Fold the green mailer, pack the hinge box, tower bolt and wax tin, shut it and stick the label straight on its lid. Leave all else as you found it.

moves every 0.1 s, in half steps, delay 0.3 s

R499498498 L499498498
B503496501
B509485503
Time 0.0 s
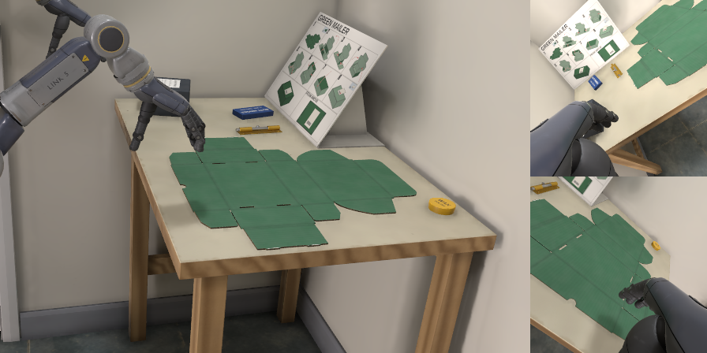C524 R461616547500600500594500535096t515488623i521606624m504606625r487607622l472604602e386614507 L400598626500600500406500465096t515512623i521394624m504394625r487393622l472396602e323595650

L500500496 B517471506
B523460508
B526455508
R502502495 B525457508
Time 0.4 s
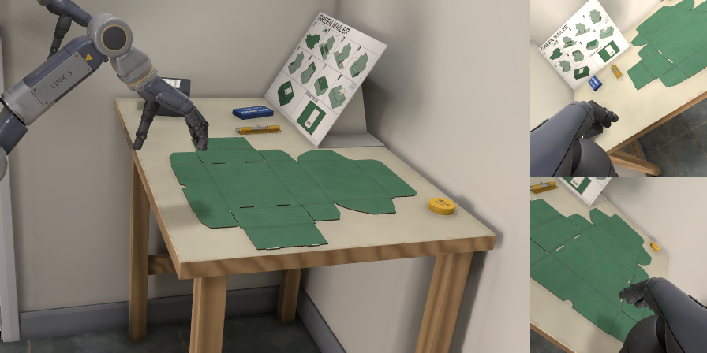C524 R466615545500600499593500536096t515488623i521606624m504606625r487607622l472604602e392614503 L404598624501600499407500464096t515512623i521394624m504394625r487393622l472396602e328595646

B520465507
B513477505
B505491502
hold
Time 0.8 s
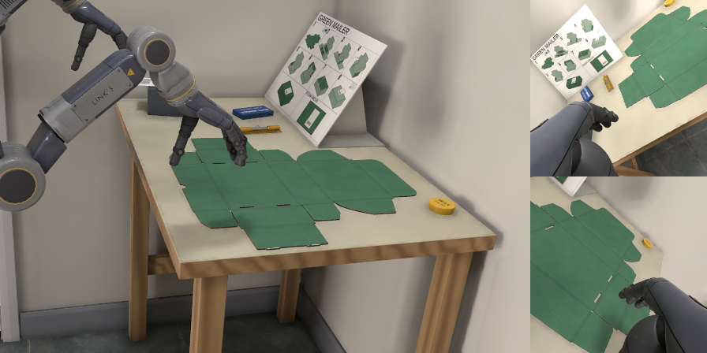C524 R485616533499600500592501538096t515488623i521606624m504606625r487607622l472604602e410614491 L421598610499600500408499461096t515512623i521394624m504394625r487393622l472396602e342595632

hold
hold
hold
hold
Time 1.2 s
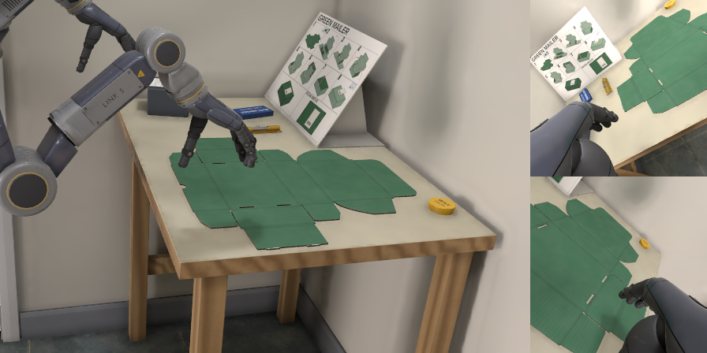C524 R485615533500600500592500539096t515488623i521606624m504606625r487607622l472604602e412614490 L420598610500600500408500461096t515512623i521394624m504394625r487393622l472396602e343595631

hold
hold
R496498500
hold
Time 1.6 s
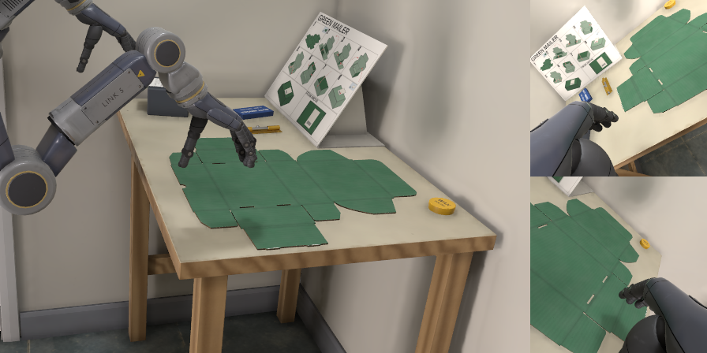C524 R486616533500600500592500539096t515488623i521606624m504606625r487607622l472604602e412614490 L422598609500600500408500461096t515512623i521394624m504394625r487393622l472396602e344595631

Lt513495501i501492496m500491498r499490497l498495497
Lt517489501i502494497m500486496r498486495l497496498
Lt516476503i503494498m500486496r497486494l495497498
R499498498 Lt510469502i502494498m501486495r497487493l496497497
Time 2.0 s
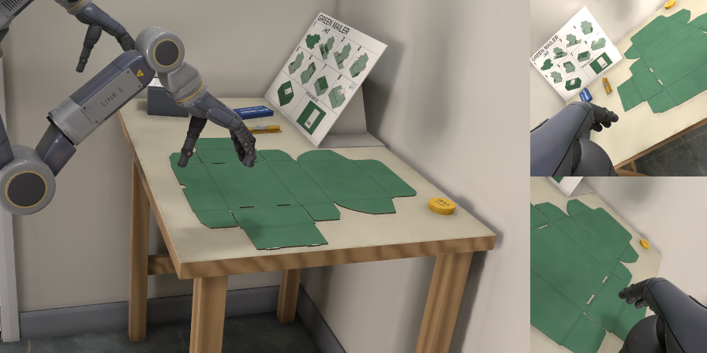C524 R486616533500600500592500539096t515488623i521606624m504606625r487607622l472604602e412614490 L421598610500600500408500461096t521510624i521392623m504389625r487388620l471393601e344595631

Lt506466498i501494497m501486493r498487492l497496497
Lt506465494i501494497m500486493r499488491l498495496
Lt506466489m500487492r499488491l498493494
Lt503469486m500491495r499489490l498495495
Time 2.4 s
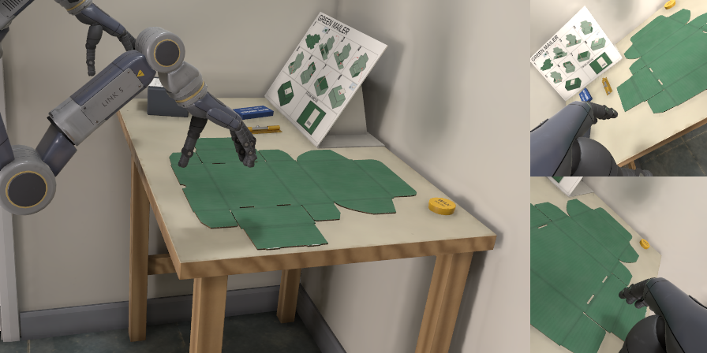C524 R486616533500600500592500539096t515488623i521606624m504606625r487607622l472604602e412614490 L421598610500600500408500461085t535480626i524388621m505373619r484373613l467390598e344595631

Lt501471483i500494497m500493496r499491491l498494495
Lt498474481i500494497m500495497r499494493l498494494
Lt499480481m500495497l498494493
Lt506487483i500495496m500495497
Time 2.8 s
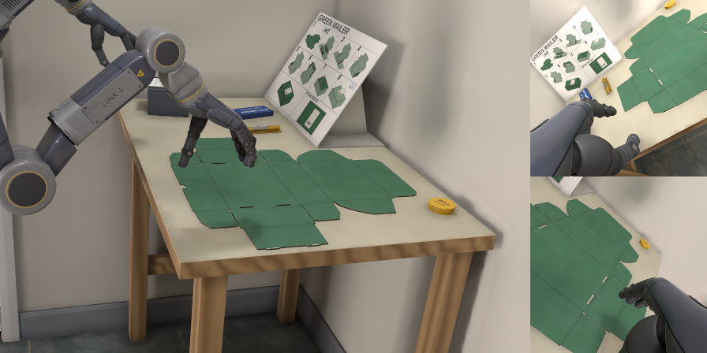C524 R486616533500600500592500539096t515488623i521606624m504606625r487607622l472604602e412614490 L421598610500600500408500461054t540440612i524383619m505360611r483359601l464383592e344595631

Lt507492487i501495496l499498497
Lt507495489m500496497
Lt505495489i501495496m500496497
L499498496t504495489m500496497
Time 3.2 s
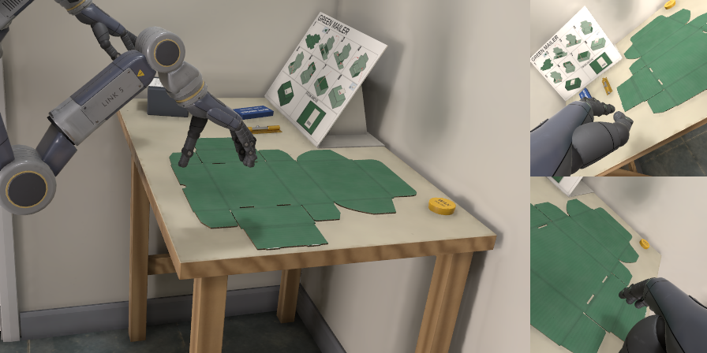C524 R486616533500600500592500539096t515488623i521606624m504606625r487607622l472604602e412614490 L421598610500600500408500461039t545420590i524379617m505353607r482355597l462377585e344595631

Lt504495490i500495496m500497497
L497498497t503497492i500495496m500497497
Lm500498498
Li500495496
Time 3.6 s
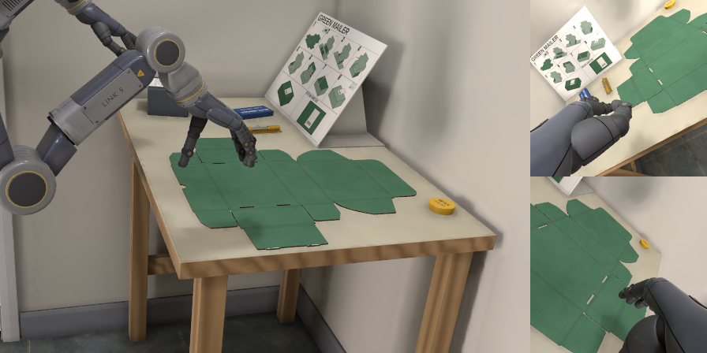C524 R486616533500600500592500539096t515488623i521606624m504606625r487607622l472604602e412614490 L421598609500600500408500461035t551413577i525377616m504349604r482355597l462377585e344595631

Lt500499498i501495496
Rt517508501i501507497m500514496r498514495l497505497 Lt500499497i501495496
Rt518516502i502506497l496504498 Lt501498496i501495496
Rt516532503m501514495r497514494l495504498 Li500495496
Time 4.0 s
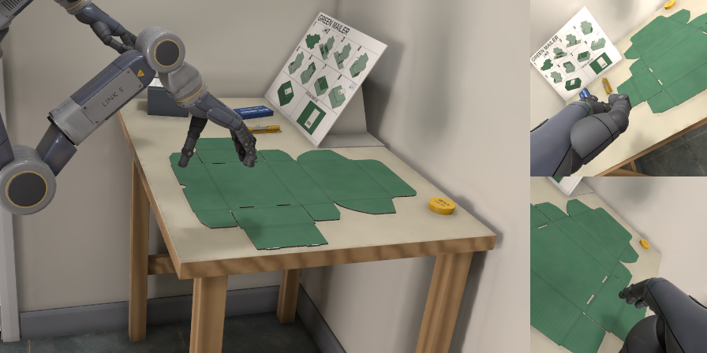C524 R486616533500600500592500539096t515488623i521606624m504606625r487607622l472604602e412614490 L421598609500600500408500461035t553412572i525376615m504347602r482355597l462377585e344595631

Rt509533500i502506497m501514494r498513492l496504497 Lt500499498i500495496
Rt505535496m500514493r498513492 Li500495496
Rt505535491m500513493r499512491l499504497 Lt499500499i501495496
Rt504533487i501506497m500511493r499512490l499504497 Li501495496
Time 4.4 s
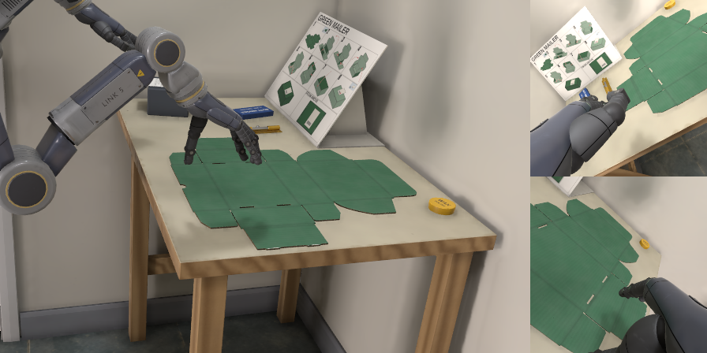C524 R486616533500600500592500539082t535521626i523609623m505626619r484626613l467609599e412614490 L421598609500600500408500461034t554410568i525374614m504347602r482355597l462377585e344595631

Rt502530484m500508496r499511490l499504497 Li501495496
Rt500528481i501506497m500506497r499508492l499504497 Lt499500500i500495496
Rt498524479i500506497m500504498r499505495l499504497 Li500495496
Rt498518480m500504497l499504497 Li500495496
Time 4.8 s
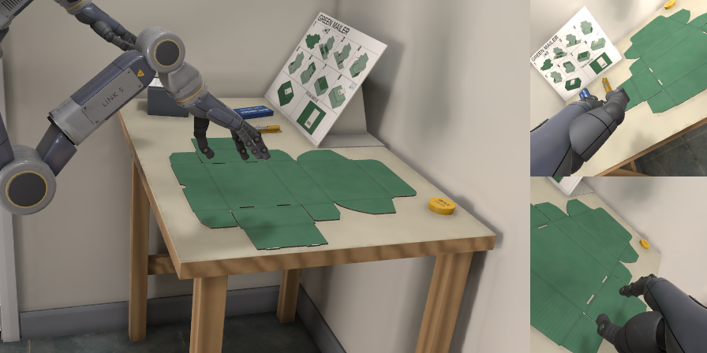C524 R486616533500600500592500539054t539556614i524611622m504639612r483640603l465613596e412614490 L421598609500600500408500461036t553410567i525372612m504347602r482355597l462377585e344595631

Rt506510484i500506497m500504497l498504496 Lt499501499i501495496
Rt507506489i501506497m500504498l498504496 Li501495496
Rt507504491i501506497m500503499l498504496 Lt500500499i501495496
Rt506504491i501505497m500503499l499504496 Lt503499501i500496495
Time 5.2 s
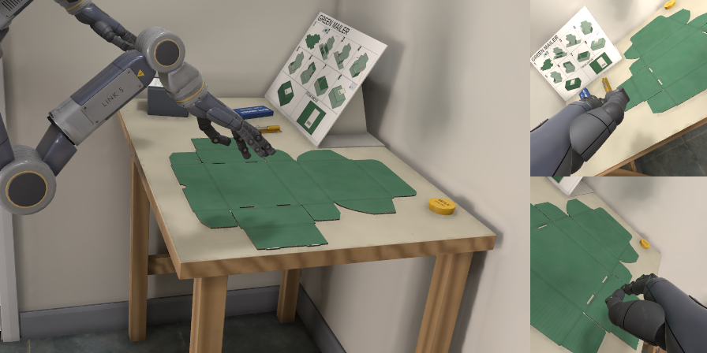C524 R486616533500600500592500539034t540581590i524615620m504644608r482645598l464617592e412614490 L421598609500600500408500461038t552410567i526366608m504347602r482355597l462377585e344595631

R497498497t506504491i500505497m500504497l499503496 Li500496495
Rt505504491i500505496m500504496l499503496 Li500496495
Rt504504491i500505497m500504496l499503496
Rt503503493i501505496m500503497 Lt501500500
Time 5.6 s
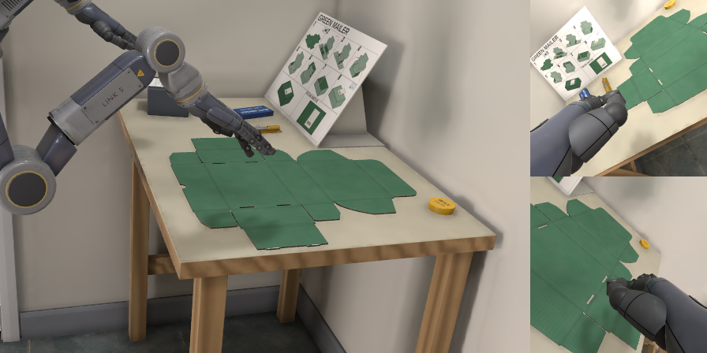C524 R486616533500600500592500539034t550586578i525621617m504649606r482645598l463621588e412614490 L421598609500600500408500461039t554409567i526363605m504347602r482355597l462377585e344595631

Rt502502495l499503496 Lt502500501i501496495
Ri501505496l499503496
R501498504502498499500t500500499i500505496l499503496 Lt499500500i501496495
R508494520504494499500l499503496 Li500496495
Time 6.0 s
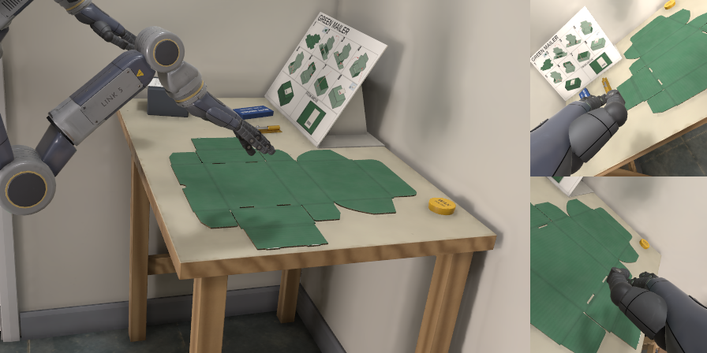C524 R485616533500600500592500539034t554590569i525625615m504653602r482645598l462622586e412614490 L421598609500600500408500461040t555409568i526362603m504347602r482355597l462377585e344595631

R516488541505490496500i500505496e529486501 Lt499500499i500496495
R524484559507486495500t499500499i501505496e543480496 Li500496495
R531482567507484495500i501505496e553472494 Lt502500500i500496495
R535482572507482495500i501505496e560464493 Lt502500501
